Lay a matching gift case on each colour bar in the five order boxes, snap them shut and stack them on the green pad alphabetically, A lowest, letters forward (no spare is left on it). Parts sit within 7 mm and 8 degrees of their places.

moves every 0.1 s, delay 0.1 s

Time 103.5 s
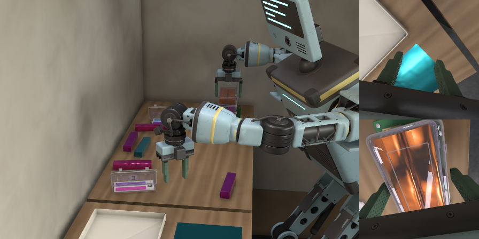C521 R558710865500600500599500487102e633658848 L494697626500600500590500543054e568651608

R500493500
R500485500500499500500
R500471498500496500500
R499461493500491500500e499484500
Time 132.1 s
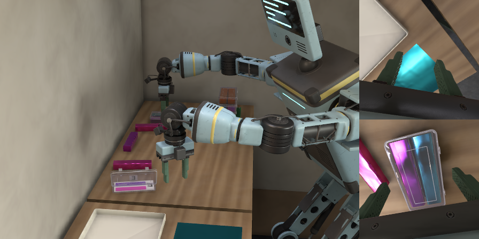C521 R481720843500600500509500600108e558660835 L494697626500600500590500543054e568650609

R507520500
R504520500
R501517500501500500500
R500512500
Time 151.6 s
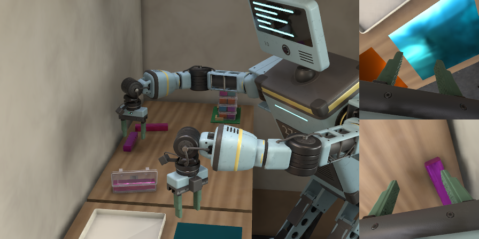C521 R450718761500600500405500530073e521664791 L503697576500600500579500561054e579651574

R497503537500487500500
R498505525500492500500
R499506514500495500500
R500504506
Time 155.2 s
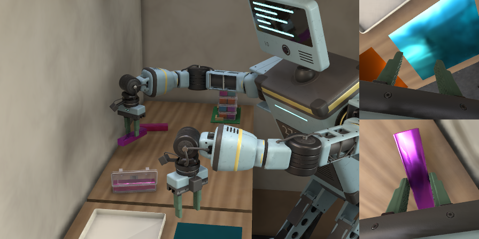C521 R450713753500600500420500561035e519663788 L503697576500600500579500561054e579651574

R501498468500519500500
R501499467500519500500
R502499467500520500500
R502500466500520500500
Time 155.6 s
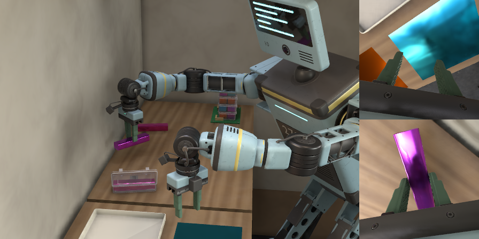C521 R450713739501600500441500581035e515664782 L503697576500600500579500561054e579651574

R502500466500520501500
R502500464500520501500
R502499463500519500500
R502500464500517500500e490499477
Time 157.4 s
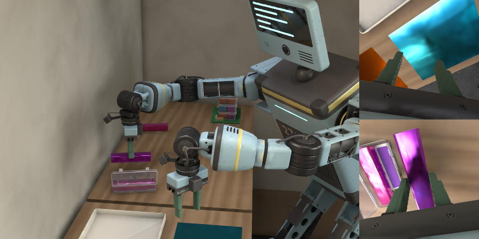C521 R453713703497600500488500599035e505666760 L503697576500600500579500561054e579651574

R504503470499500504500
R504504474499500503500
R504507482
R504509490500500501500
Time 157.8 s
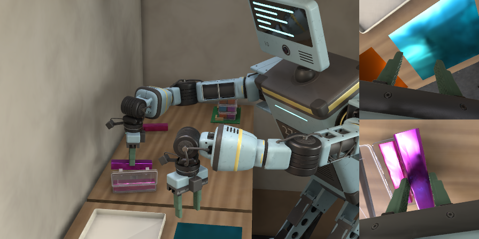C521 R454714690492600499488500599035e504668752 L503697576500600500579500561054e579651574

R503512497
R502512500
R504509501
R506505501
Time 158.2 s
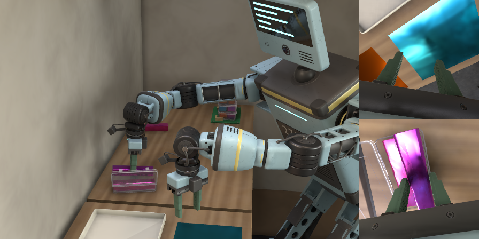C521 R456719687492600499488500599035e504670751 L503697576500600500579500561054e579651574

R504504501500500498500
R500506500500500496500
R498509499501500494500
R498510500501500495500
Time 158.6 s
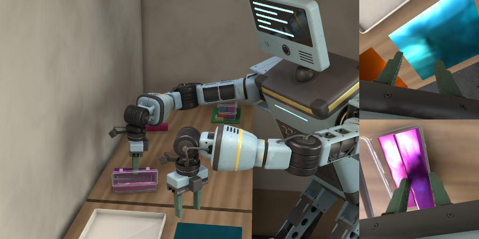C521 R457721687494600499488500599035e504671751 L503697576500600500579500561054e579651574

R499508500501500497500
R499506500
hold
hold
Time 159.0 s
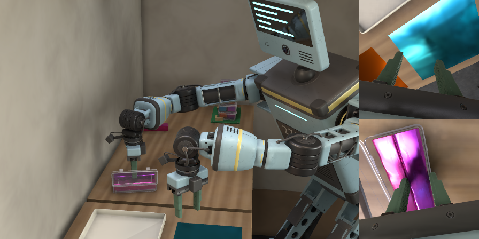C521 R456725687500600500489500599035e504672748 L503697576500600500579500561054e579651574

hold
R500500500500500499504
hold
hold
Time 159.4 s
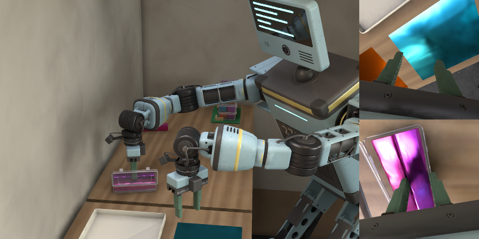C521 R456725687500600500489500599035e504672747 L503697576500600500579500561054e579651574

hold
hold
hold
hold
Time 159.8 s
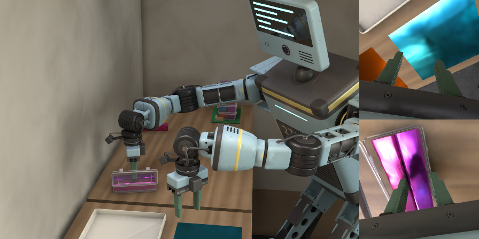C521 R456725687501600500489500599039e504672747 L503697576500600500579500561054e579651574

hold
R500496500
R500490500
R500480497
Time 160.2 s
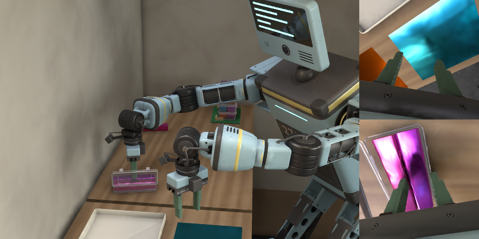C521 R456724687501600500489500599039e504672747 L503697576500600500579500561054e579651574

R501468492
R502459484500500500523
R502456476
R503462468500500500500
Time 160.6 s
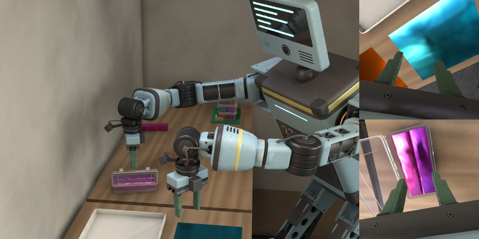C521 R457712684500600500489500599044e503667744 L503697576500600500579500561054e579651574

R505474461
R505490459
R505505463
R503517474
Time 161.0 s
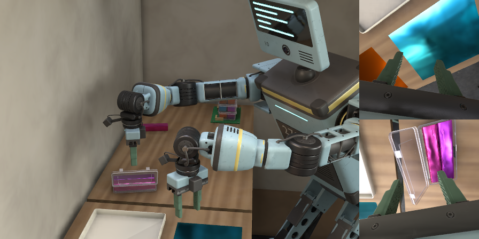C521 R458701666501600500489500599062e503660729 L503697576500600500579500561054e579651574

R501526488
R499525503
R498517517
R497505525
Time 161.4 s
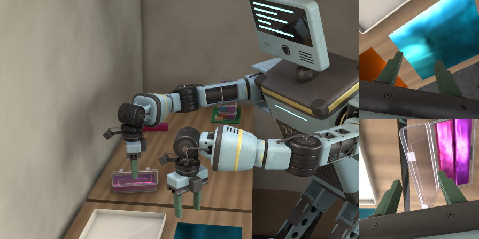C521 R459711663501600500488500599062e504664724 L503697576500600500579500561054e579651574

R497495528
R496491530
R496492532
R496497532
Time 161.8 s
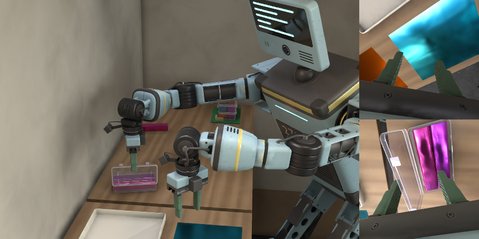C521 R457709675500600500489500599062e503665735 L503697576500600500579500561054e579651574

R496503533
R496510532
R496516531
R497521526
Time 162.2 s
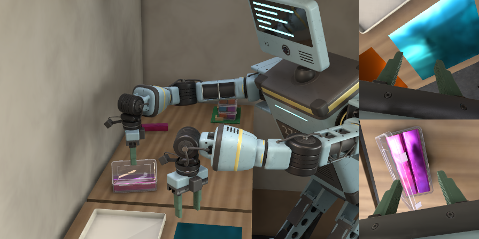C521 R456711689500600500489500599062e503666748 L503697576500600500579500561054e579651574

R497523521
R498522514
R499520509
R500515504
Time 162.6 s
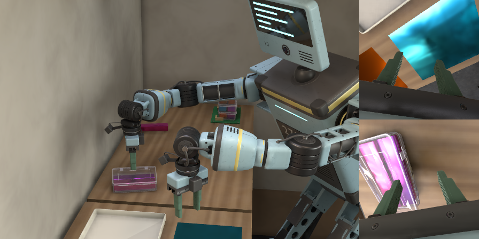C521 R455719697500600500489500599062e505670755 L503697576500600500579500561054e579651574

R500510502
R499507501
R499507500
R500509500
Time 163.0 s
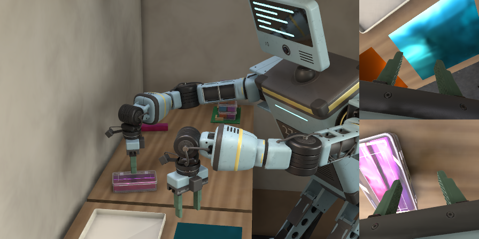C521 R455724698500600500488500599061e505672756 L503697576500600500579500561054e579651574

R500511500
R500511500501500500500
hold
hold
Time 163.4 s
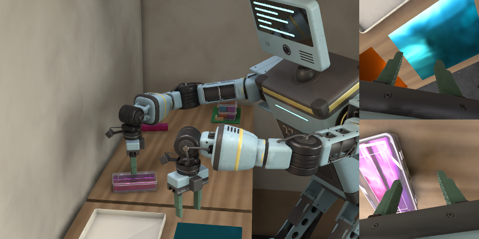C521 R455725698500600498488502599061e506672757 L504697576500600500580500561054e579651574

hold
R500501501
R500493500
R499486495
R499483488501500500540
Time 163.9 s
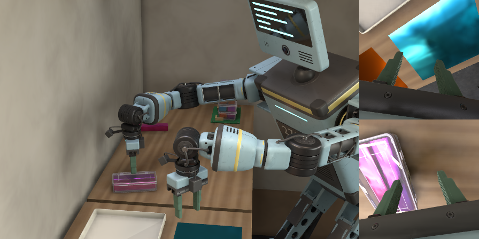C521 R455723698500600500488500599062e505672757 L503697576500600500579500561054e579651574

R500488481500500500540
R500496475500500500538
R498499474
R498500476
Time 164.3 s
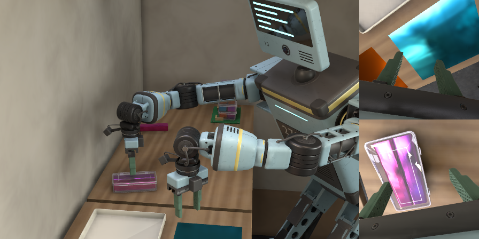C521 R454719691500600500488500599099e504670750 L503697576500600500579500561054e579651574

R499500482
R500500489
R500500495
R500500498500499500500
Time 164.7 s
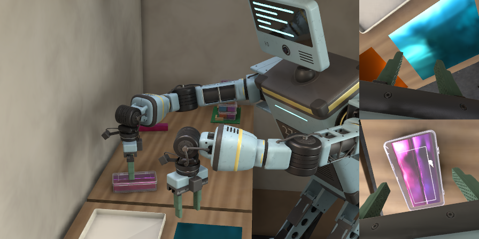C521 R454719682500600500488500599108e503669742 L503697576500600500579500561054e579651574

hold
hold
R503503501
R506508501
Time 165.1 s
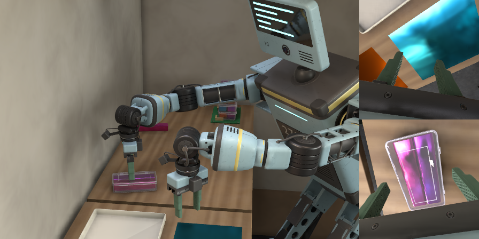C521 R454719682500600500488500599108e503669741 L503697576500600500579500561054e579651574

R507516501
R506521501
R503521501500501500500
R501517501
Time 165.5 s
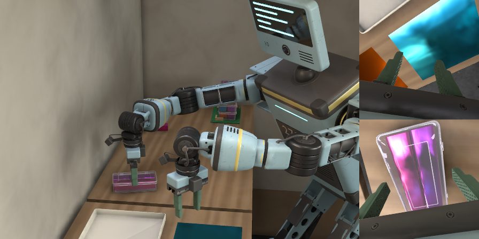C521 R457726682500600500488500599108e504672743 L503697576500600500579500561054e579651574

R500511501
R500506500
R500503500
R500502500
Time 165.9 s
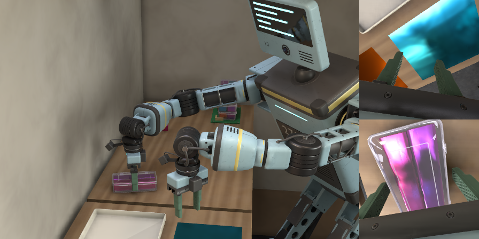C521 R457730683500600500488500599108e504675743 L503697576500600500579500561054e579651574

hold
R500500500500500500476
hold
hold
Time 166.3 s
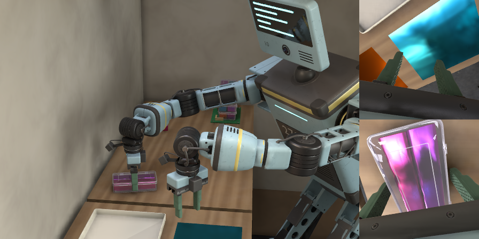C521 R457731683500600500488500599094e504675743 L503697576500600500579500561054e579651574

hold
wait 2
R500495500
R501488502
R504478508
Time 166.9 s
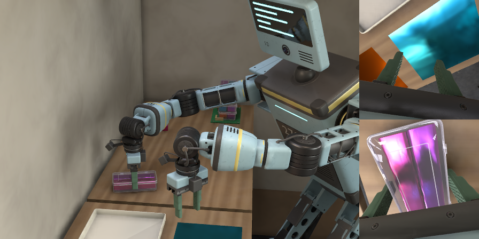C521 R457730683500600500488500599087e504675743 L503697576500600500579500561054e579651574

R507470516
R509464524
R512464529e502483533
R513464532
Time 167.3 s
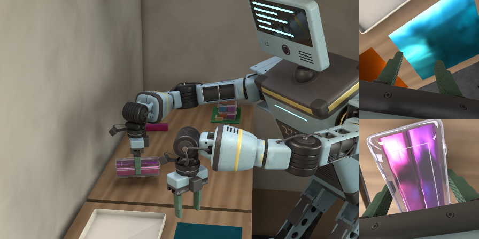C521 R459718689500600500488500599087e504670752 L503697576500600500579500561054e579651574

R514465534
R514465534
R514466533
R512470529
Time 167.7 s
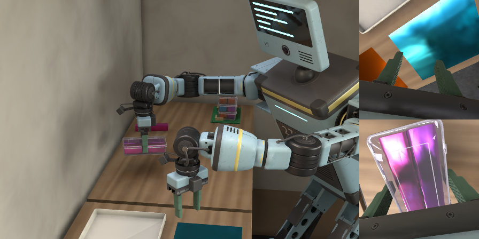C521 R465703703500600500488500599087e507664767 L503697576500600500579500561054e579651574

R509476524
R506484516
R504490509
R502495504
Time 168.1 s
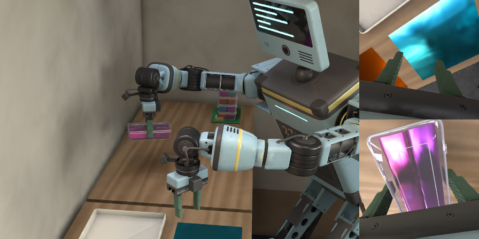C521 R470693714500600500488500599087e511660775 L503697576500600500579500561054e579651574

hold
hold
hold
B499501495
B495503481
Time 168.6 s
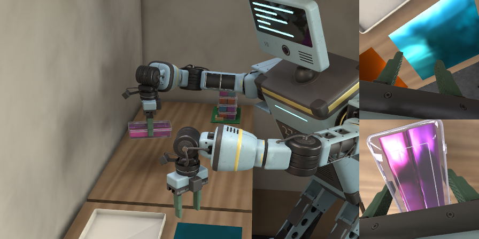C521 R470692715500600500488500599087e511660776 L503697576500600500579500561054e579651574

B491506463
B487508449
B486509445
B488509450
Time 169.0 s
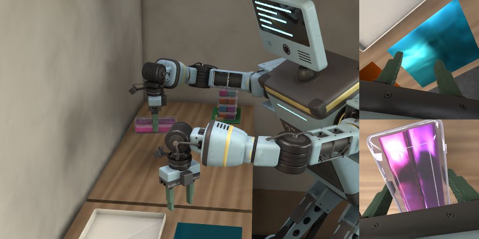C521 R475692726500600500496500600087e524660787 L498697586500600500584500555054e572651579

B491507462
B496503481
hold
hold
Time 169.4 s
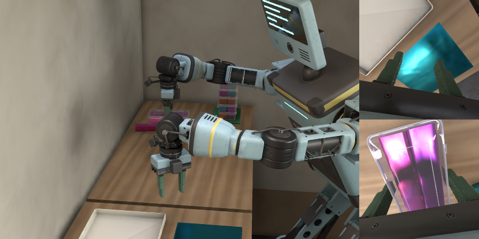C521 R488692746500600500509500600087e541660798 L491697604500600500590500543054e565651586

hold
hold
hold
hold
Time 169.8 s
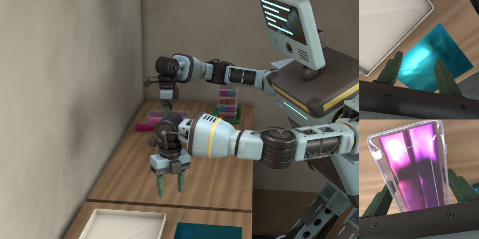C521 R487692746500600500509500600087e540660797 L491697603500600500590500543054e565651585

hold
R501495504500502500500e502494503
R503488509500504500500e505488507
R507480519500507500500
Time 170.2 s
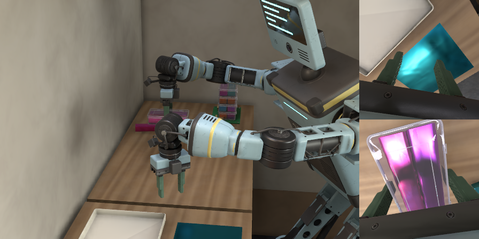C521 R487691747500600500511500599087e540659798 L491697603500600500590500543054e565651585

R511477529500510500500
R514480539500514500500
R516487546500516500500
R517492551500518500500
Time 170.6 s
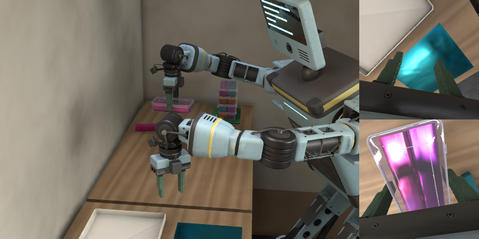C521 R492683761500600500528500596087e547655805 L491697603500600500590500543054e565651585

R518496550500518500500
R517498549500519500500
R517499548500519499500
R516499547500519499500
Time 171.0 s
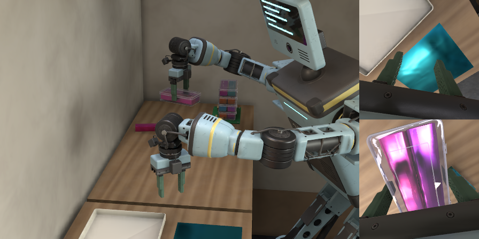C521 R500681782500600500553500585087e561654816 L491697603500600500590500543054e565651585

R516499546500519500500
R516499545501518500500
R516499544501518500500
R515500544500519500500
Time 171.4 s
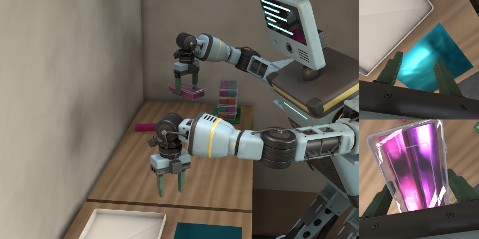C521 R507681802500600500575500567087e575653823 L491697603500600500590500543054e565651585

R515500545500519500500
R516500546501519500500
R516499546501519500500
R516499546500518500500
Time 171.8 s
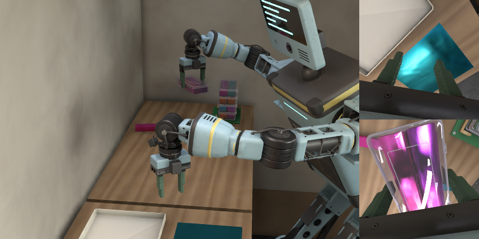C521 R514681822500600500591500542087e585652826 L491697603500600500590500543054e565651585

R517499547500518500500
R518500549500519500500e512501503
R518499549501519500500
R517499550501517500500
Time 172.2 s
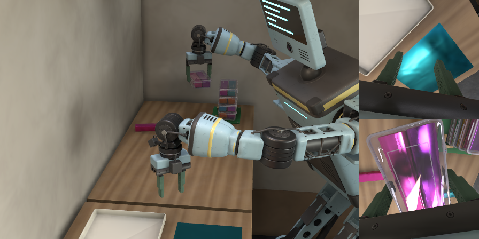C521 R521681842500600499599500516087e592651828 L491697603500600500590500543054e565651585

R517500549501516499500
R515500542500514500500
R512500535500511500500
R508499526501507500500
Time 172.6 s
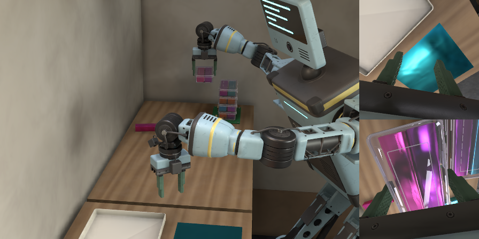C521 R529681862500600499600500493087e593651828 L491697603500600500590500543054e565650586

R505499516501504500500
R502499508
hold
hold
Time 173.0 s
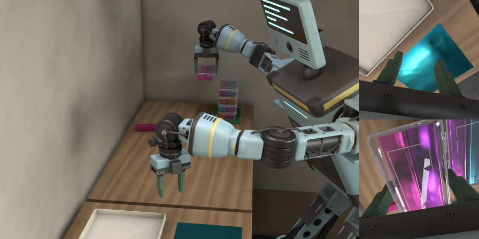C521 R531681869500600500599500487087e591650827 L491697603500600500590500543054e565650586

hold
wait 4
R506499499
R514499498
R527499498e532493503
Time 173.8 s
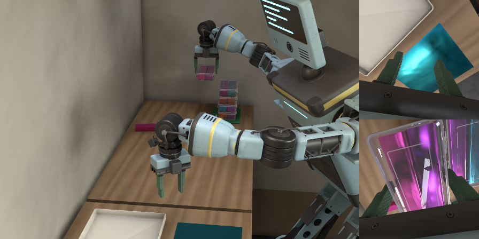C521 R531681868500600500599500488087e592650828 L491697603500600500590500543054e565650586

R537499497500501500500e545486501
R543500496e550479498
R543501496e548477494
R535507497e537484494
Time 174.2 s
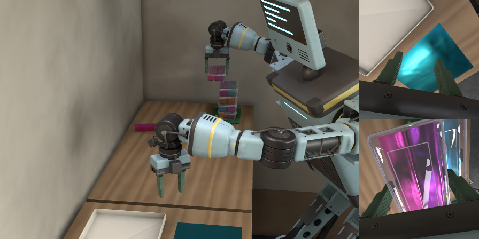C521 R546681867500600501599500487087e610645828 L491697604500600500590500543054e565651585

R526513497e528496495
R514517498
R506517500
R501512500
